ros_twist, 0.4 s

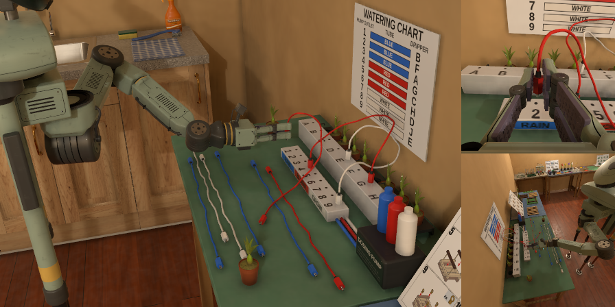R 794 -10 120, 97 -22 -7, -21 -98 4, 11. Base. Camera 133 -1215 720, 34 83 -44, 91 -41 -6

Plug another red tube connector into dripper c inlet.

twist: {linear: {x: 0.162, y: -0.015, z: -0.017}, angular: {x: 0.07, y: 0.01, z: 0.21}}
gripper: {position: 0.000}
cmd_vel: {linear: {x: 0.000, y: 0.000}, angular: {z: 0.000}}
